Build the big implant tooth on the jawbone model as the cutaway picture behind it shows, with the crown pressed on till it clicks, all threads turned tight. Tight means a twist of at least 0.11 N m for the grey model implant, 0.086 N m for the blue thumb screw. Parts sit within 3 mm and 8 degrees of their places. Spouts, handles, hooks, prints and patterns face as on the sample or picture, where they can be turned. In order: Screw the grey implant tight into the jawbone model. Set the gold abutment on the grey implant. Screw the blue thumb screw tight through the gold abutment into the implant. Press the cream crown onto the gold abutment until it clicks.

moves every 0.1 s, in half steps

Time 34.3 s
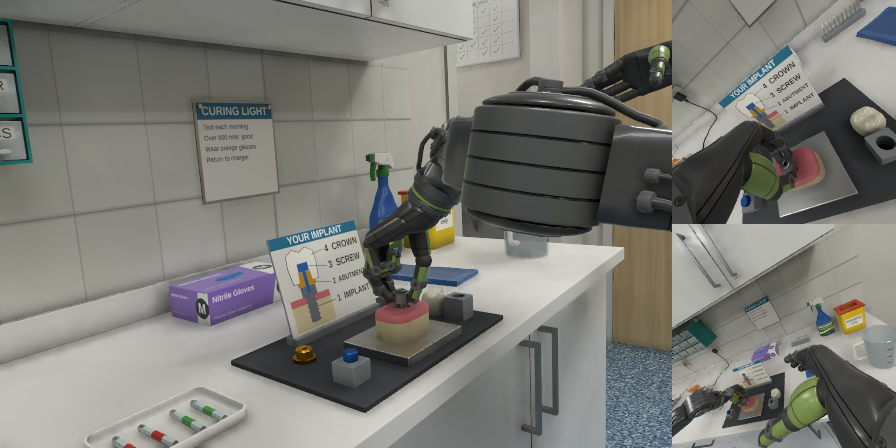C508 R612482468425545451446502584096t515488623i521606624m504606625r487607622l472604602e702525473 L516549431501600500584499445019t516470624i523435625m506437625r490460560l479461554e531504339

L500498497502592499500i499507498l500499498e491520458
L500498497502588499500
L500498500502586499500r499499498
L499498498502584499500
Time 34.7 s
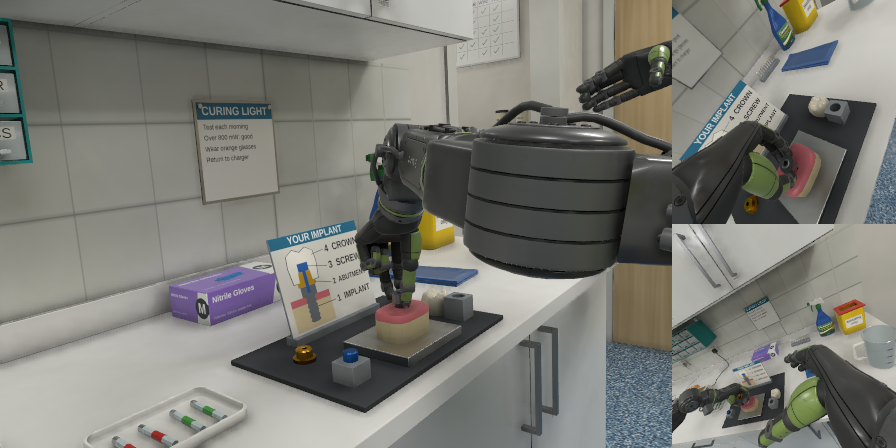C508 R612481468425545451446502584096t515488623i521606624m504606625r487607622l472604602e702525473 L516549431500600500521500402018t515470624i524435625m506437625r490459557l479459552e530509333

L499496498502586499500r499499499l500499499
L500496500502584499500t500493498i499505499m500503499e505542559
L502498499502556499500t500498499i500502499m500501499
L502498496502516499500t500501500i500499500m500499500l500501501
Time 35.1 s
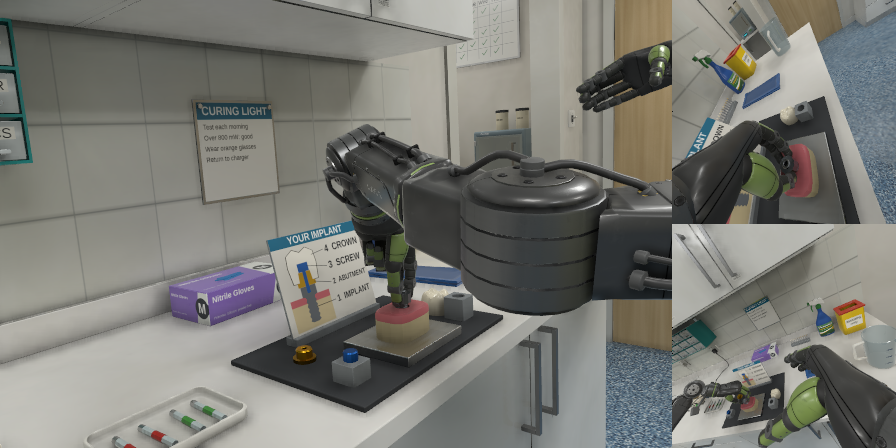C508 R612482468425545451446502584096t515488623i521606624m504606625r487607622l472604602e702525473 L515549432500600501466501406019t515470624i523435625m506437625r490458556l478459551e530516341

L502498496498470501500t500503500i500497500m500497500
L502498496498432501500t500505500i500496500m500495500
L503496497500414500500t500506500i500495500m500493500r500500502l501500502
L503496497500412500500r501502506l501502503
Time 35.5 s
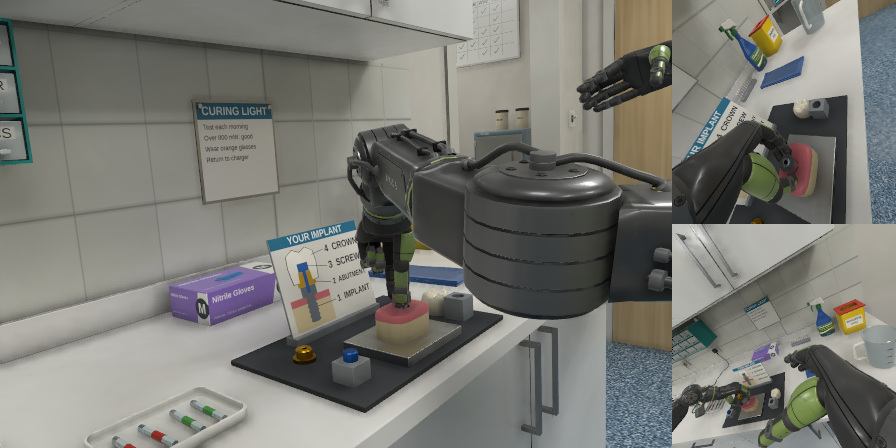C508 R613481468425545451446502584096t515488623i521606624m504606625r487607622l472604602e702525473 L515549431500600500506500400028t515475624i524430625m506432625r490458557l478460552e529514334

L504498499500412500500i500499500m500497500r500500505l501501505
L503498500500408500500r500501503e502496522
L503498500500402500500i500501500m500501500r500500502l500500503
L504500499500396500500r500500502
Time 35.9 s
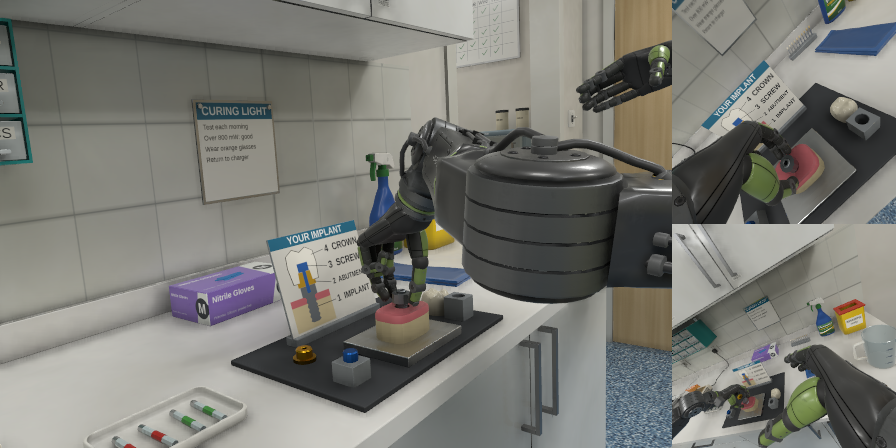C508 R612482468425545451446502584096t515488623i521606624m504606625r487607622l472604602e702525473 L516550431500600500569500428033t515477624i524429625m506429625r490459562l478461557e530512337

L503496500500392500500r500500502l500500502
L503498500500388500500r500500502e526476590
L503498500497388500500t500497500i500504500m500503500r500501502
L503498500497390500500t500496500i500505500m500505500e544482599
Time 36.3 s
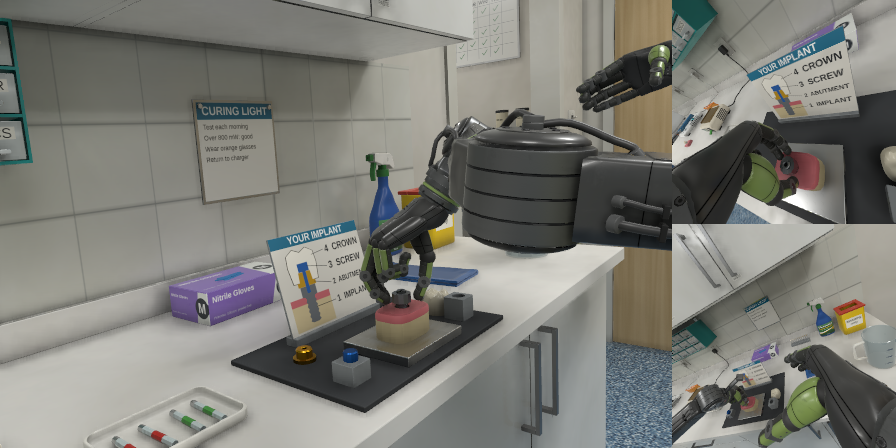C508 R613481468425545451446502584096t515488623i521606624m504606625r487607622l472604602e702525473 L516549431500600501600500502031t515476624i524430625m506430625r490460565l478461559e535508355

L504502499497396500500i500505500r500500501e552470597
L503496497498430501500t500497500i500505500m500505500
L503494497498472501500t500497500
Lt500497501i500501500
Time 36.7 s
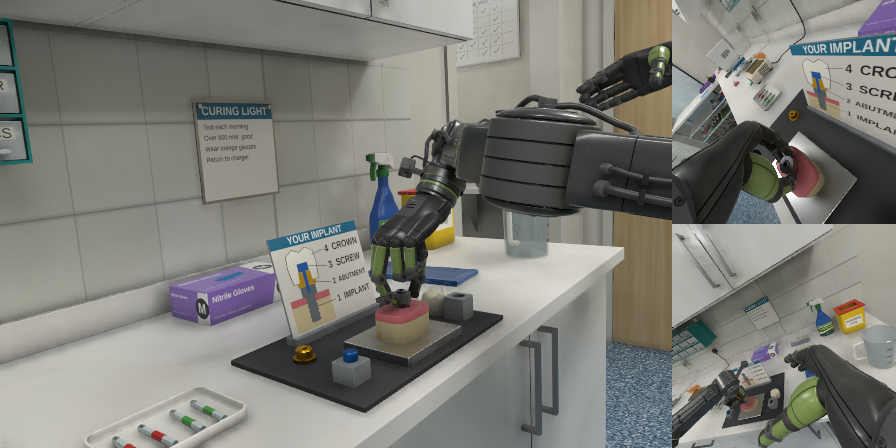C508 R613482469425545451446502584096t515488623i521606624m504606625r487607622l472604602e702525473 L516549432500600501586500551022t515473624i524435626m506435625r490460566l478461559e542504368

Lt500497501m501500500
L502500496502504499500t500497499i499504499m500502499e500490500
L500498497502536499500t500493497i499507498m500504498r500500498l501500498e487474469
L499498496500578500500t501491497i499508498m499506498r500500497
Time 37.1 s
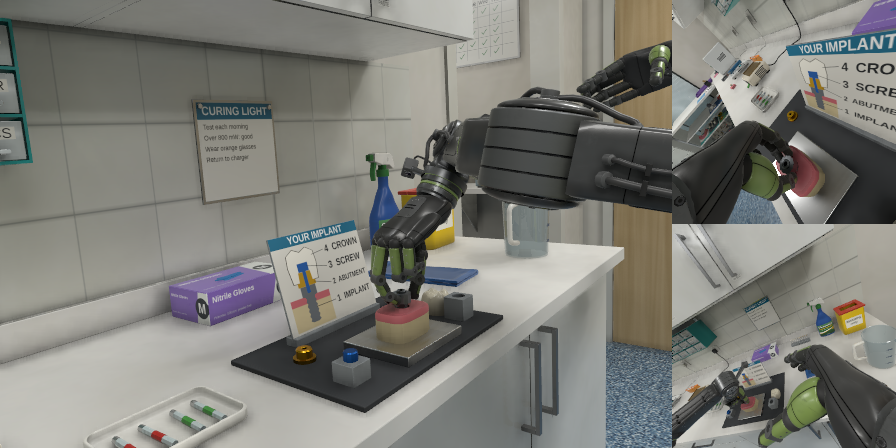C508 R613482468425545451446502584096t515488623i521606624m504606625r487607622l472604602e702525473 L516549432500600500591500542020t515471624i524436626m506437625r490460565l478461559e541501365

L499498496502602499500m500505498l501499497
L500498497502608499500t501490498i499508498m500505499r500500497
L500498497502610499500t500490497m500504499r500500497l501500498
L502498496502610499500l500500498e475516414
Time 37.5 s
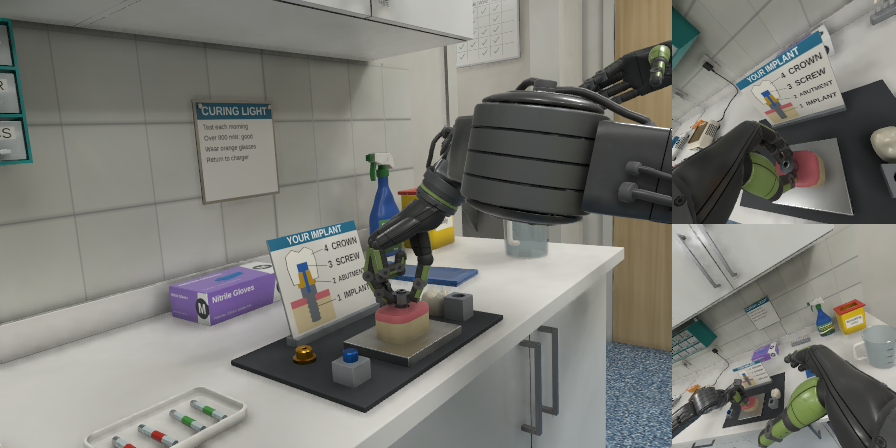C508 R613481468425545451446502584096t515488623i521606624m504606625r487607622l472604602e702525473 L516549431500600500593500464018t516470624i524436626m506438625r490460562l479460556e533503345

L503498497502604499500r500500497l500500498
L502498499502596499500
L500498497502590499500t500491498r500499497l500499498
L500498497502588499500
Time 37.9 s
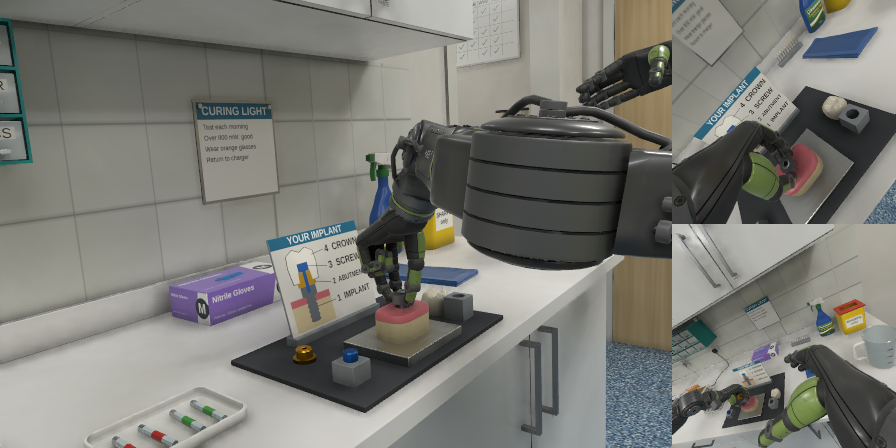C508 R612481468425545451446502584096t515488623i521606624m504606625r487607622l472604602e702525473 L516550431500600500551500414018t515470624i524436626m506438625r490460559l479460554e530507333

L500498497502586499500
L500498497502586499500r500499498l500499498
L502498499500586500500e503536550
L502498499500570497500t500495499i499505499m500503499r500499500l500500499
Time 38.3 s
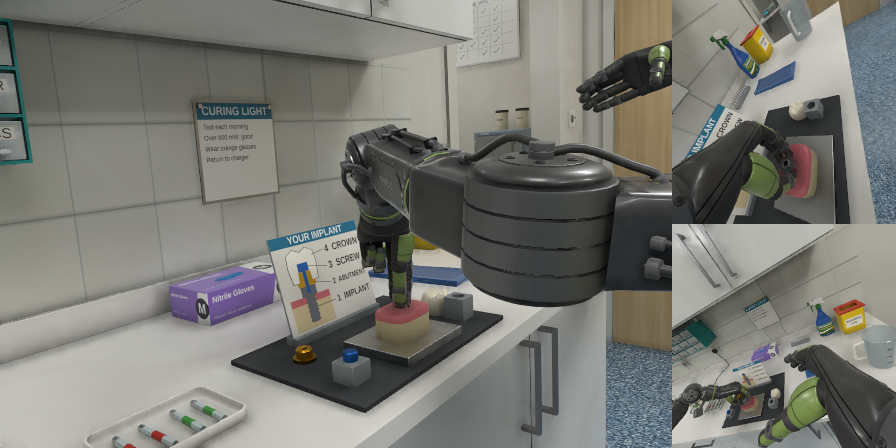C508 R613481468425545451446502584096t515488623i521606624m504606625r487607622l472604602e702525473 L516549432499600500480500402018t515470624i524436626m506438625r490458556l478458551e530514338

L500498497500538497500t500499500i500501500m500501500r500501501l500501501
L502498496500494500500t500502500i500498500m500498500
L503498495498448501500t500504500i500496500m500496500
L502498496500420500500t500506500i500493500m500492500r500500502l501500502
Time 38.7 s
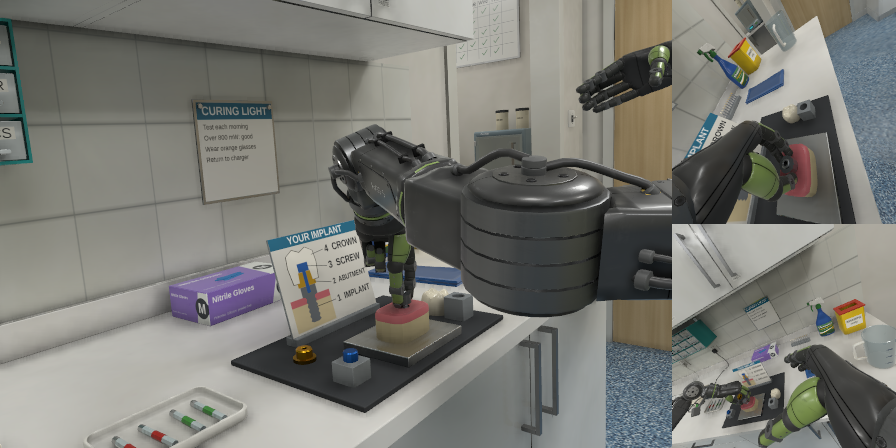C508 R613482468425545451446502584096t515488623i521606624m504606625r487607622l472604602e702525473 L516550432500600500474500403022t515472624i524434626m506436626r490459557l478459552e530515338

L502498496500414500500i500494499m500493499r500500504l500500503
L503498497500412500500t500502500i500498499l500501503
L503498500500408500500m500499500r499499504l501502503
L504498502500404500500r499500504l501502503
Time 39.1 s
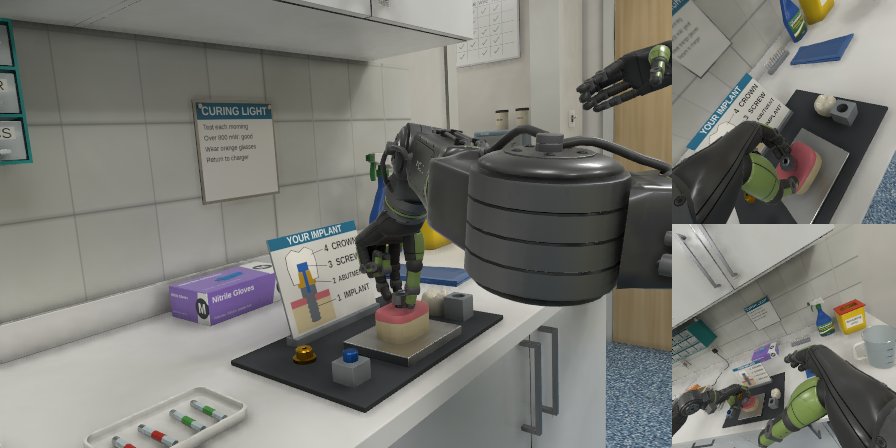C508 R612481468425545451446502584096t515488623i521606624m504606625r487607622l472604602e702525473 L516550431500600500547500412033t515476624i524429625m506428625r490459562l478460556e530511334

L504496502500400500500r500500503l501501503
L503496500500394500500m500501500r500500502
L502498499500390500500r500500502e522482586
L502498499498390501500l500500501
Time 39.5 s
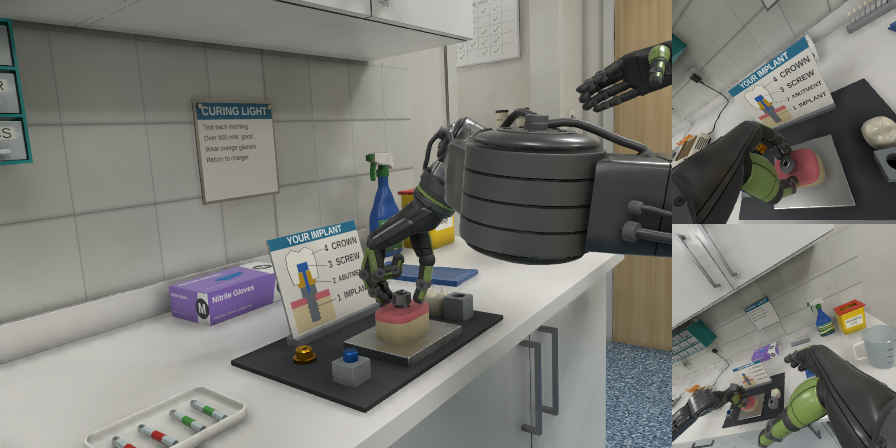C508 R613481468425545451446502584096t515488623i521606624m504606625r487607622l472604602e702525473 L516550431501600501596500471032t515476624i524429625m506429625r490459565l479461558e532508347

L503496500498390501500t500495500i500504500m500505500r500501501
L504500499497390500500e548484601
L504502499497408500500i500504500m500505500e550468586
L503496497500452500500t500496500i499504500m500505500
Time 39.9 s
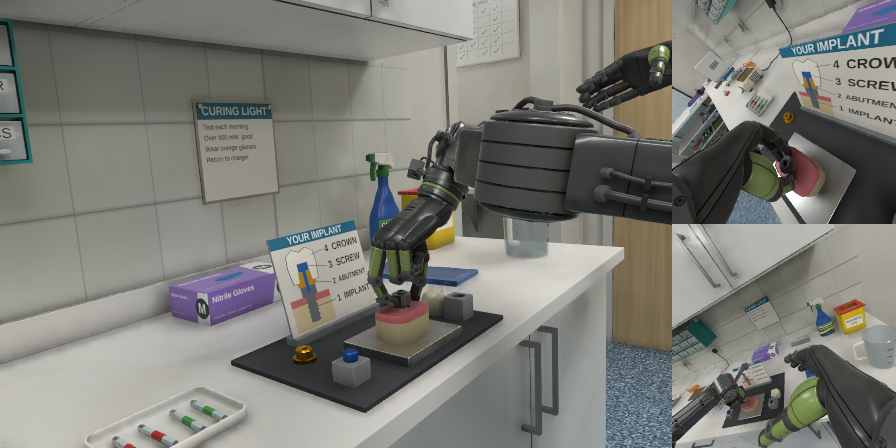C508 R613481468425545451446502584096t515488623i521606624m504606625r487607622l472604602e702525473 L516550432500600500589500546023t515472624i524433625m506434625r490460566l479462559e541504367

L502496496500486500500i500504500
Lt500498499i499500500m500501499l500499500
Lt500494498i499502499m500502498r500500498l500499499
Lt501489497i499503499m500503498r500500497l501500497
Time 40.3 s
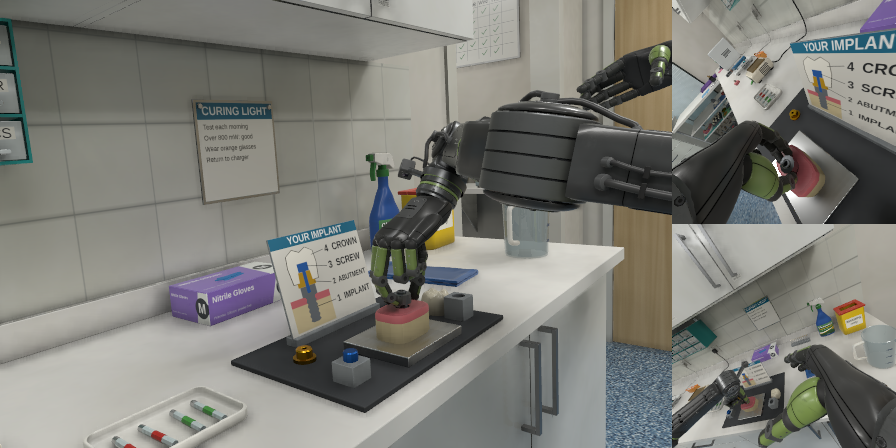C508 R613481468425545451446502584096t515488623i521606624m504606625r487607622l472604602e702525473 L517550431500600500585500552021t515471624i523434625m506436625r490460566l478461559e542503368

L500498497500504500500i500504499m500504499r500500497l501499497
L499496498502536499500i500505499m500504499r500500497e488476471
L497498497502578499500m500505499r500500497l501499498
L498498494502602499500r500500497l500500498
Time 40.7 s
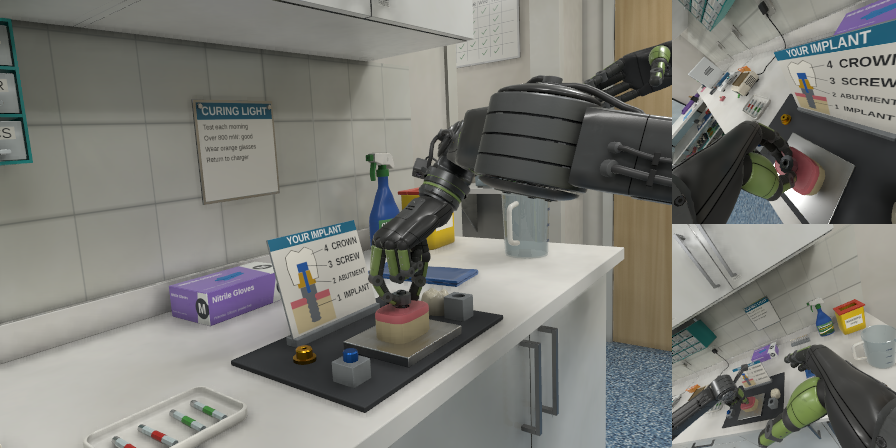C508 R613482468425545451446502584096t515488623i521606624m504606625r487607622l472604602e702525473 L517550431500600500597500525018t516470624i524435625m506437625r490460562l479460556e539500361

L499498496502610499500r500500497l500500498
L497498497502610499500t499490497r500499497l500500498
L499498498502610499500
L500498497503604500500r500499498l500499498e482520429
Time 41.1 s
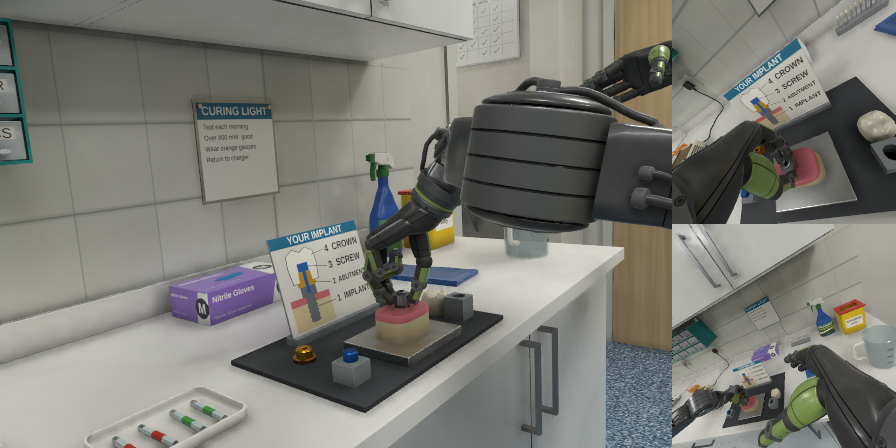C508 R612481468425545451446502584096t515488623i521606624m504606625r487607622l472604602e702525473 L516550431501600499584499445018t516470624i524435625m506438625r490459558l479460553e532503341

L500498497503596500500
L502498499502590499500
L502498499502588499500i499506498r500499499l500499499
L502498499502586499500
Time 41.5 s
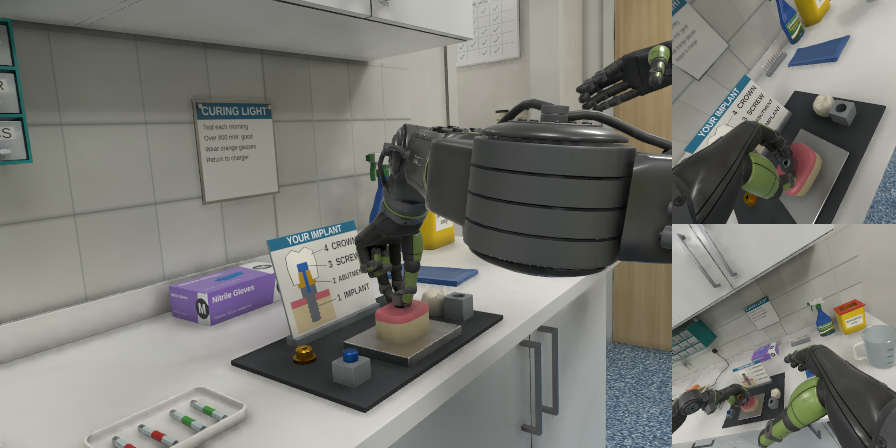C508 R612482468425545451446502584096t515488623i521606624m504606625r487607622l472604602e702525473 L516550431500600500529500404018t516469624i524434625m506437625r490459557l478459552e530508333

L500498500502586499500
L501496502500586500500t499492498r499499499e504538549
L503496500502572499500t500495499i499503499m500502499r500499500
L503498497502538499500t500499500i500501500m500501500r500501500e504524533
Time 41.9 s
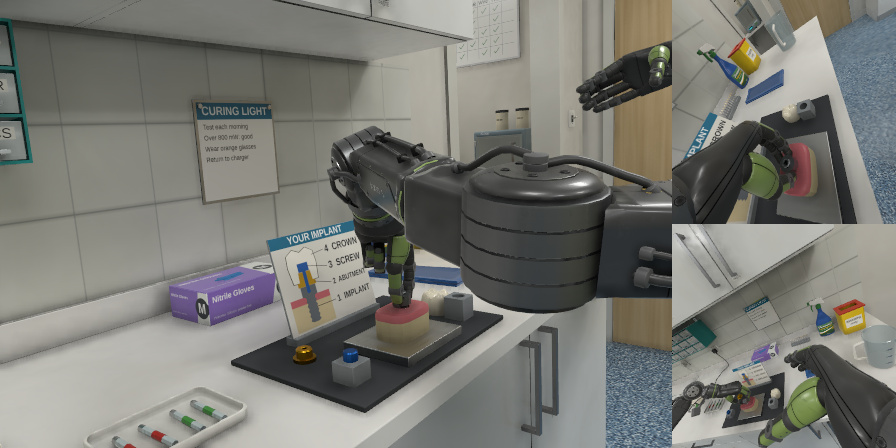C508 R612482468425545451446502584096t515488623i521606624m504606625r487607622l472604602e702526473 L515550432500600501469501405018t515469624i524434625m506437625r490458556l478458551e530515340

L503498497500494500500t500502500i500498500m500498500r500501500
L505498496498448501500t500504500i500496500m500496500
L503498495498422501500t500504500i500495500m500495500
L502496496500414500500i500497500
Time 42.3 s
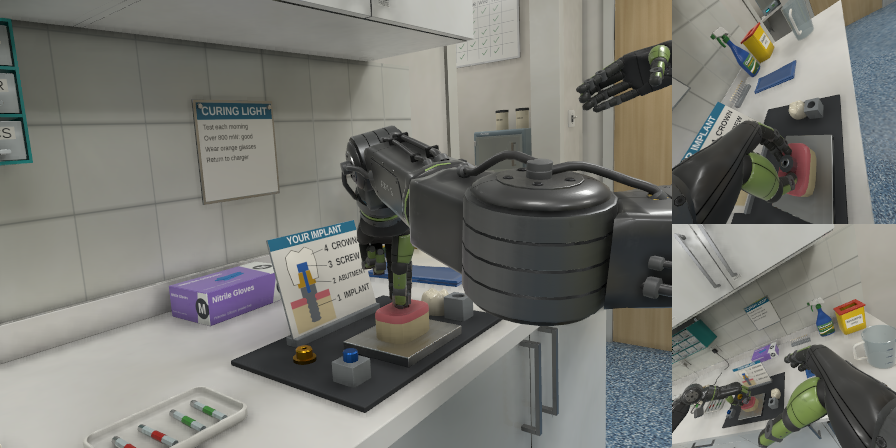C508 R612481468425545451446502584096t515488623i521606624m504606625r487607622l472604602e702525473 L516550431500600500490500401024t515472624i524431625m506434625r490459556l478458551e530515335

L502498499500412500500i501500500m500498500
L503498500500408500500t500501500i500501500m500498500r500500501l500501501
L504498502500404500500t500502500r500500502l500502504
L503498500500400500500r500501506l500501503
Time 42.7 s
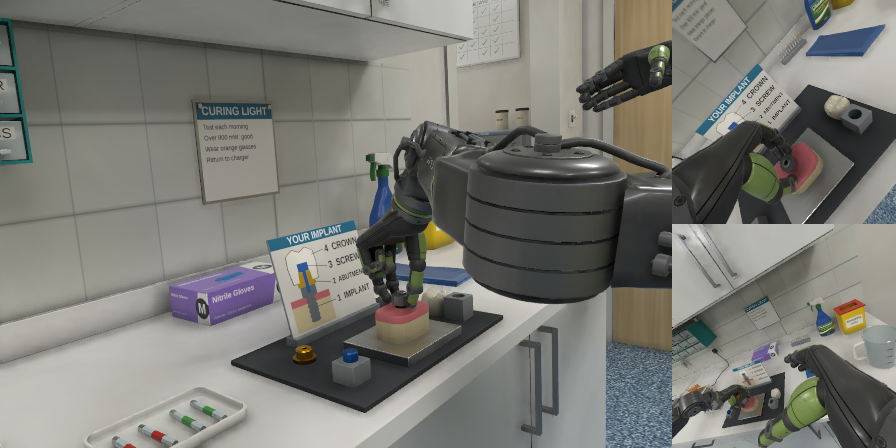C508 R612481468425545451446502584096t515488623i521606624m504606625r487607622l472604602e702526473 L516550431500600500562500422029t515474624i524430625m506430625r490459557l478459552e530511336

L503496500500394500500t500502500r500501504l501501505
L503498500498390501500e521484584
L503498500498388501500r500500502l500500503
L502498499498390501500t500496500i500504500m500505500r500500505l500501503e538488601
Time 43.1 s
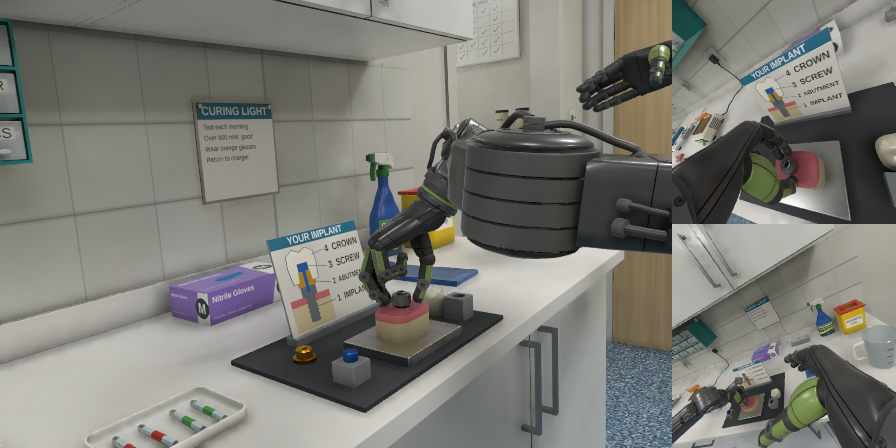C508 R612481468425545451446502584096t515488623i521606624m504606625r487607622l472604602e702525473 L516550431500600501598500481031t515476624i524430625m506430625r490460561l479460557e534508352

L504502499497392500500e548478598
L504498499499408498500i500504500m500505500e549468584
L503496497500450500500t500497500i500504500m500504500
Lt500497500i500504500
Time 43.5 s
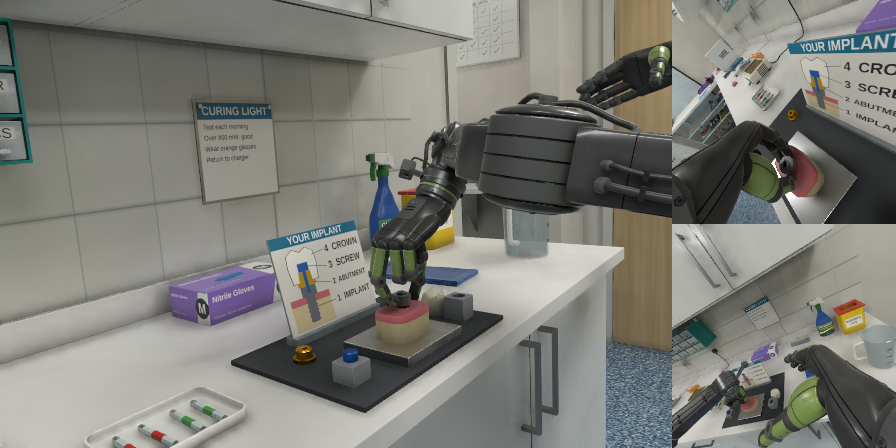C508 R613482469425545451446502584096t515488623i521606624m504606625r487607622l472604602e702525473 L516550432500600501586500552022t515472624i524435625m506435626r490460566l478461559e542504368

Li500501500m500501499
Li499501499m500502499r500500499
Lt501493498i499503499m500503498r500500497l501499498
Lt501489497i499505498m500505498
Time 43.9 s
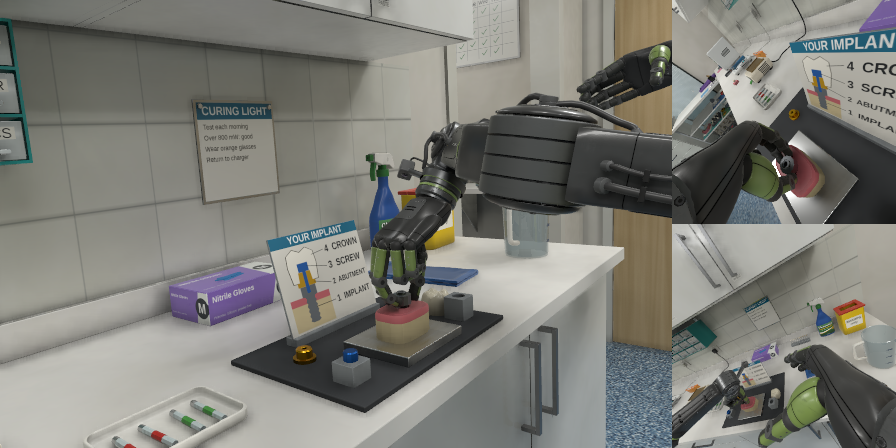C508 R613481468425545451446502584096t515488623i521606624m504606625r487607622l472604602e702525473 L516550431500600501586500552020t515471624i524435625m506437625r490460565l479461559e542504368

Lt501490497i499505499r500500497l501499497
Li499506499m500505499r500500497
Lr500500497l500500498
Lr500500497l500500498
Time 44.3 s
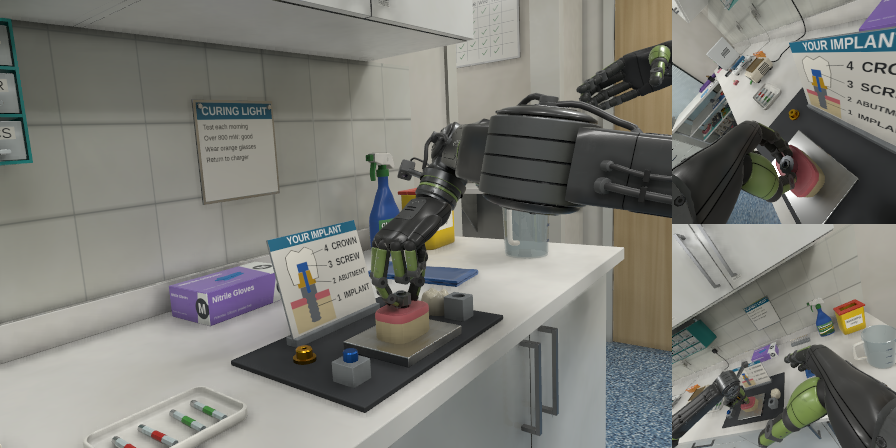C508 R613481468425545451446502584096t515488623i521606624m504606625r487607622l472604602e702525473 L516550431500600500586500552018t515470624i524436625m506438625r490460561l479460556e542504368

Lr500500497l500500498
L500500497500502500500
L500498497500536500500r500499497l500499498e487480469
L499498496500578500500
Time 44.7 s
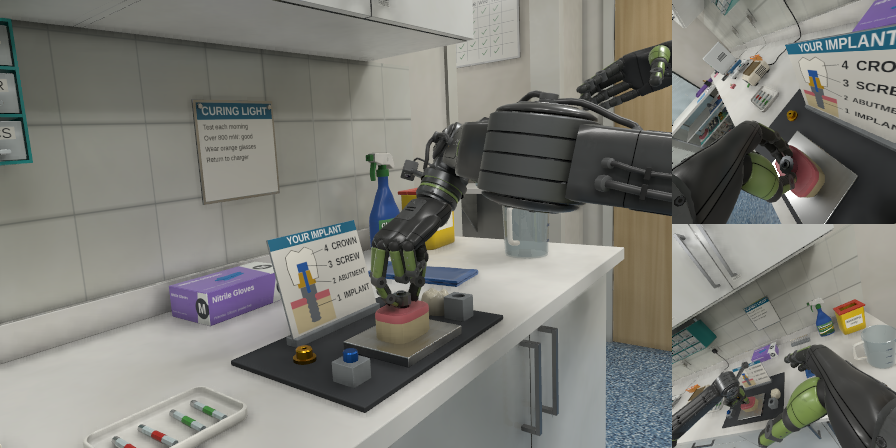C508 R613482468425545451446502584096t515488623i521606624m504606625r487607622l472604602e702525473 L516550431500600500591500542018t515471624i524436625m506438625r490460558l479460553e541502365

L499500496502602499500
L499500496502608499500r499499499l500499498
L499498496502610499500
L500500497502610499500e475520414
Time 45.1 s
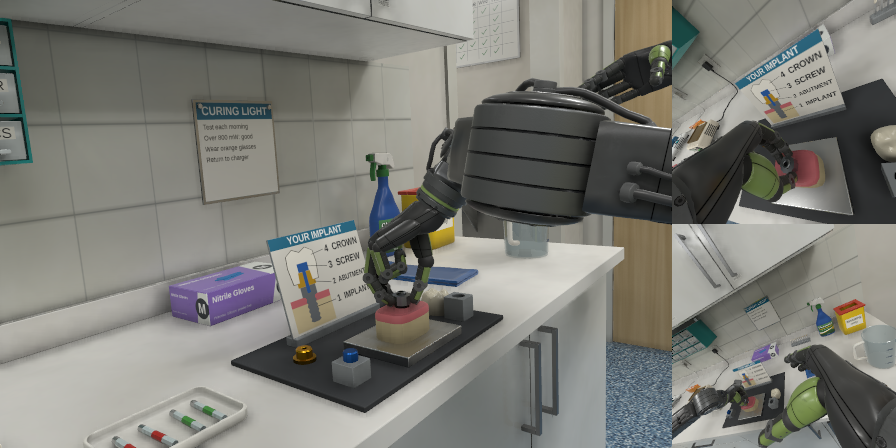C508 R613481468425545451446502584096t515488623i521606624m504606625r487607622l472604602e702525473 L516550431500600500593500464018t516470624i524436625m506439625r490458557l478458551e533503345

L500500497502604499500t499490497r500498499
L500498497500596500500
L500498497500590500500t498491498
L500500497502586499500
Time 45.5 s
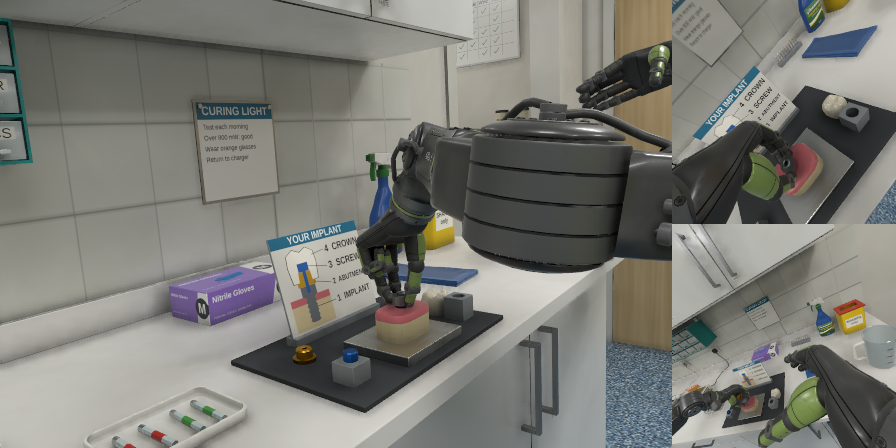C508 R612482468425545451446502584096t515488623i521606624m504606625r487607622l472604602e702525473 L516550431499600500543500410018t516470623i524435626m506438625r490457556l478458551e530508333

L500500497500584497500
L500500497500586497500
L502498499500588497500e504536549
L500500497500572497500t500496499i500504499m500503499e506538555
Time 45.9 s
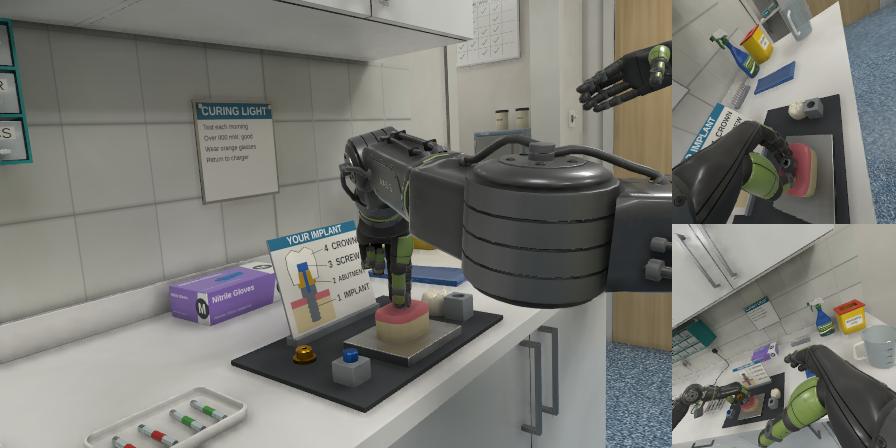C508 R613481468425545451446502584096t515488623i521606624m504606625r487607622l472604602e702525473 L515550432499600500480500402018t515469624i524435626m506438625r490457556l478458551e530514338

L502500496500536497500t501500500i500501500m500501500
L502500496500494500500t500502500i500498500m500498500
L503500495498450501500t500504500i500496500m500496500
L503498495497420500500t500506500i500494500m500492500r500501502l500501501
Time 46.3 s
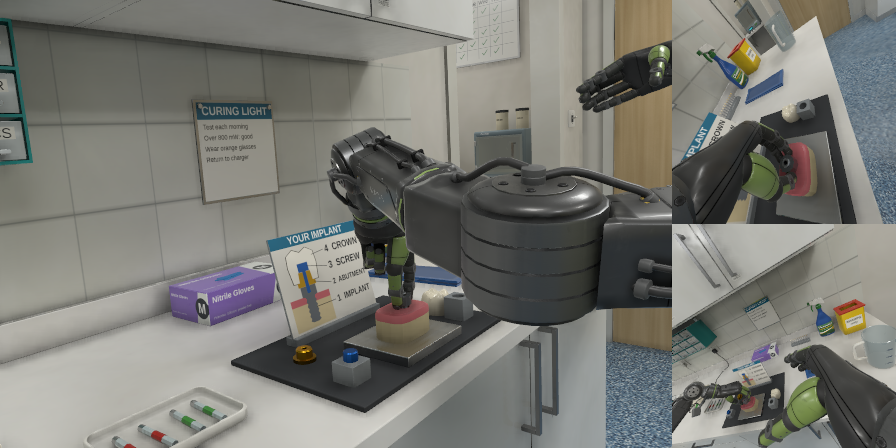C508 R613481468425545451446502584096t515488623i521606624m504606625r487607622l472604602e702525473 L515550431500600500481500402023t515471624i524432626m506435626r490457556l478458551e530516338

L502498496500412500500m500493499r500502504l500502504
L502498499500412500500i500499499m500495499r500503505l500501503
L503498500500408500500m500499500r500501506l501501505
L504496502500404500500m500501500e503494526
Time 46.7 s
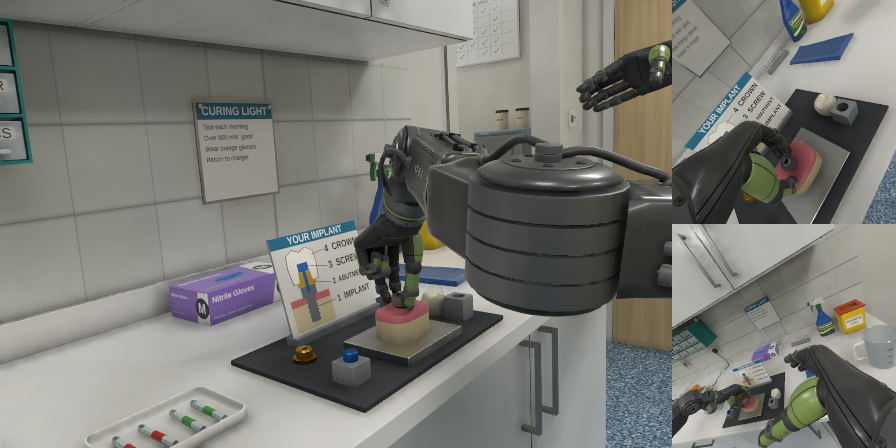C508 R612481468425545451446502584096t515488623i521606624m504606625r487607622l472604602e702525473 L515550431500600500547500412032t515476624i524429625m506428625r490460561l478460555e529513334

L504496502500400500500r500499503l500500503
L503498500500394500500m500501500r500500502l500500502
L503498500498390501500r500500502l500500502e522478589
L503498500498388501500
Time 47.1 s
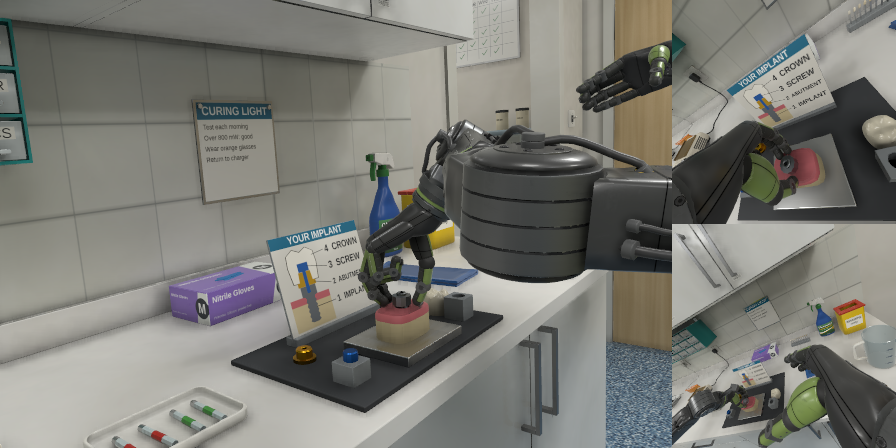C508 R612481468425545451446502584096t515488623i521606624m504606625r487607622l472604602e702525473 L516551431501600501596499471032t515476624i524430625m506429625r490459565l478460558e532510347

L503496500498390501500t500497500i500504500m500505500r500501501l501501501e538486599
L504500499497392500500e548474598
L503498497497408500500t500497500m500505500e548468580
L503496497500450500500t500497500i500504500m500505500
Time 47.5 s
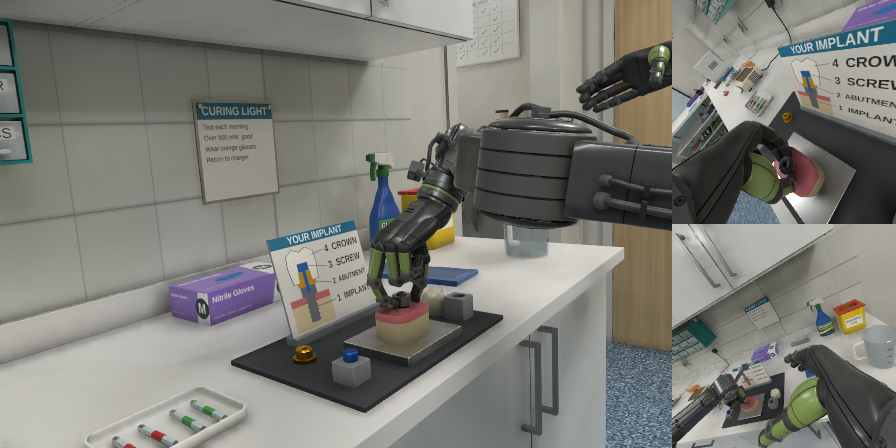C508 R613482468425545451446502584096t515488623i521606624m504606625r487607622l472604602e702525473 L516551432500600500592500540026t515474624i524433625m506434625r490460566l479461559e541505366

L502498496500486500500
Lt500497500i500504500
L500498497t499500500i499500500m500501500
L500498500500518500500t500496499i499501500m500502499r500500499l500499499e497486490
